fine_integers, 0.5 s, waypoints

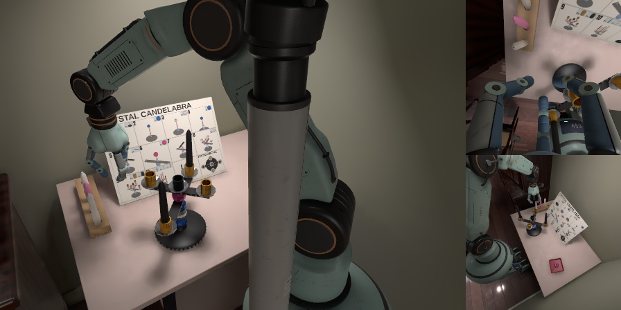R 470 170 240, 1 -1 -100, -52 -85 0, 35, tips 0 -26 147, 22 13 146, -22 13 146. Base. Camera -165 403 769, 54 -59 -59, -70 -71 7
47016,17006,23985,30195,-8462,134,3539,0,-2593,14652,2218,1274,14636,-2214,1279,14633,0,0,0

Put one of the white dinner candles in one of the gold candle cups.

52697,23410,18178,30109,-9097,148,3551,0,-2646,14642,2203,1320,14652,-2241,1306,14644,-1,0,0
